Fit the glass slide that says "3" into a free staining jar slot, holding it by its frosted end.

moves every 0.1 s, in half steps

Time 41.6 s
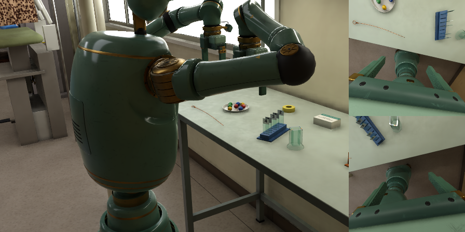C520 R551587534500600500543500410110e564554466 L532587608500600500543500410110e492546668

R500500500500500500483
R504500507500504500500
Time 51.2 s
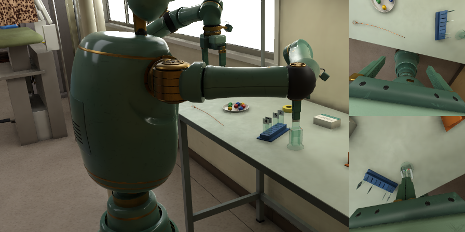C520 R594621557500600500506500400000e572570488 L532587608500600500543500410110e492546668

R500510500
R500510500
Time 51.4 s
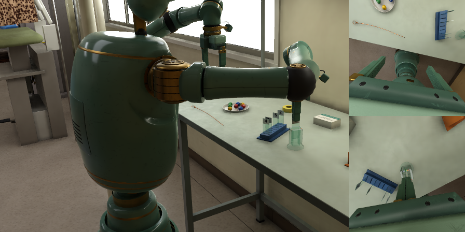C520 R594622557500600500506500400000e572571488 L532587608500600500543500410110e492546668

R498510501
R498510499
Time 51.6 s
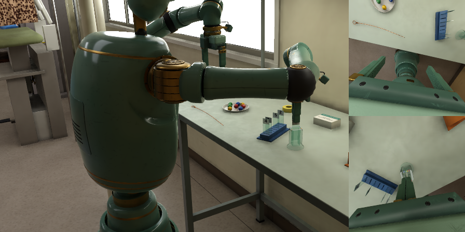C520 R594624557500600500506500400000e572571488 L532587608500600500543500410110e492546668

R498510499
R500510500
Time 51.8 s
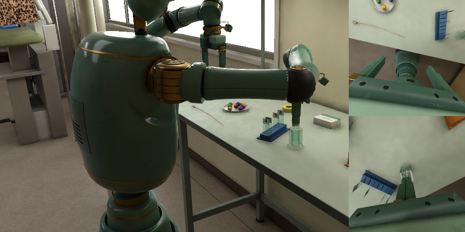C520 R594625557500600500506500400000e572572488 L532587608500600500543500410110e492546668

R500510500
R498510501
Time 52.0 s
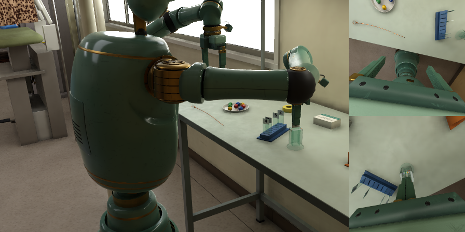C520 R594626557500600500506500400000e572573488 L532587608500600500543500410110e492546668

R498510499
R498508499
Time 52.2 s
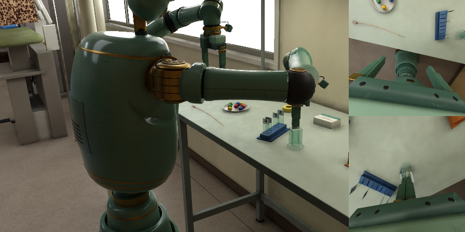C520 R594627557500600500506500400000e572573488 L532587608500600500543500410110e492546668

R500506500
R500504500
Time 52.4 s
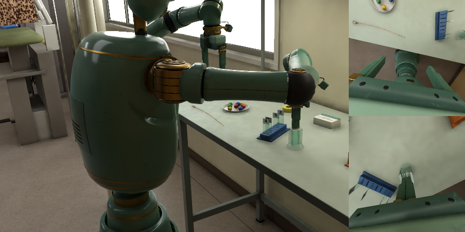C520 R594628557500600500506500400000e572574488 L532587608500600500543500410110e492546668

R500498500
hold
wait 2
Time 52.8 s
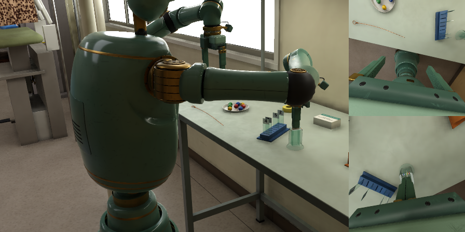C520 R594628557500600500506500400000e572574488 L532587608500600500543500410110e492546668

hold
hold
R498500499500500500510
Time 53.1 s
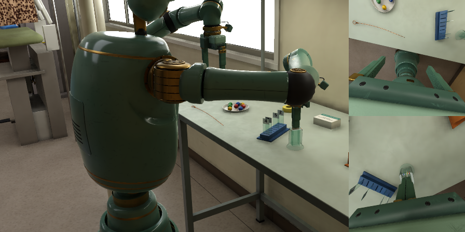C520 R594628557500600500506500400000e572574488 L532587608500600500543500410110e492546668

R498500499500500500508
R500498500
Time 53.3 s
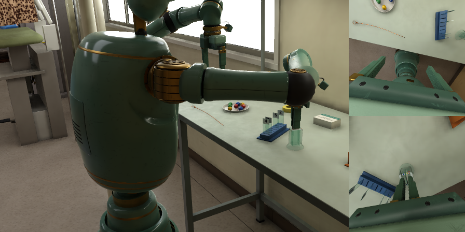C520 R594628557500600500506500400010e572574488 L532587608500600500543500410110e492546668

R500488500
R500476500500500500516
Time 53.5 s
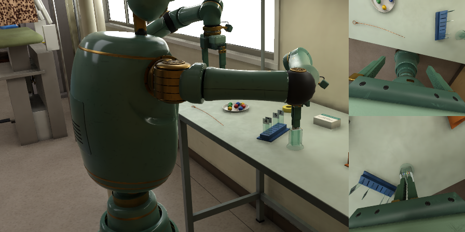C520 R594627557500600500506500400006e572573488 L532587608500600500543500410110e492546668

R500454500
R498430501500500500531
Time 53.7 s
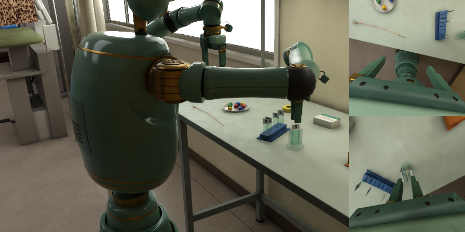C520 R594621557500600500506500400036e572571488 L532587608500600500543500410110e492546668

R498414501
R499408498
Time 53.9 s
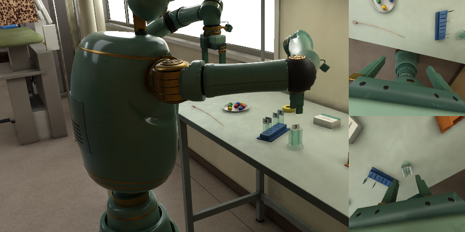C520 R594614557500600500506500400045e572565488 L532587608500600500543500410110e492546668

R500420500
R500444500
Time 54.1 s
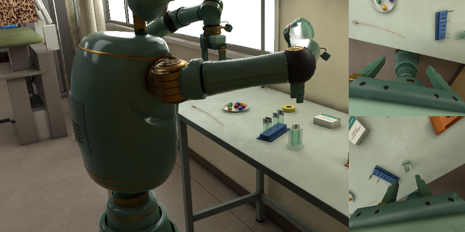C520 R594603557500600500506500400045e572560489 L532587608500600500543500410110e492546668

R498470501
R498488501
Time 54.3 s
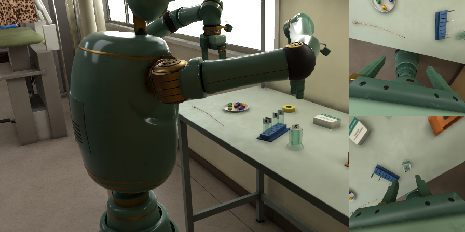C520 R594601557500600500506500400045e572558489 L532587608500600500543500410110e492546668

R500496500
hold
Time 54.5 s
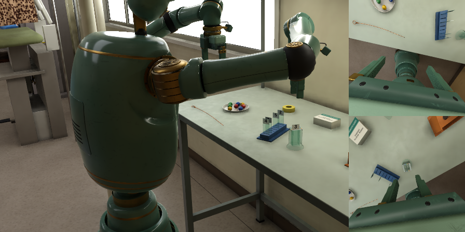C520 R594601557500600500506500400045e572557489 L532587608500600500543500410110e492546668

hold
hold
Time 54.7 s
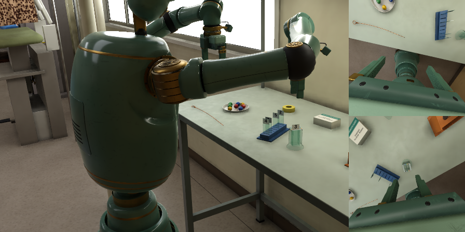C520 R594601557500600500506500400045e572557489 L532587608500600500543500410110e492546668

hold
hold
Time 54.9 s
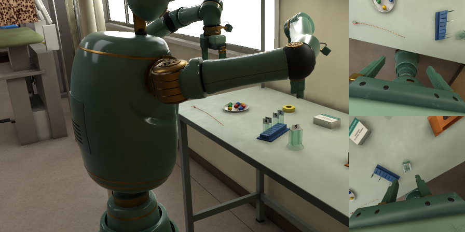C520 R594601557500600500506500400045e572557489 L532587608500600500543500410110e492546668

hold
hold
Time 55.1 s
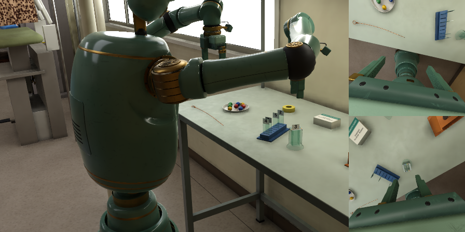C520 R594601557500600500506500400045e572557489 L532587608500600500543500410110e492546668

done
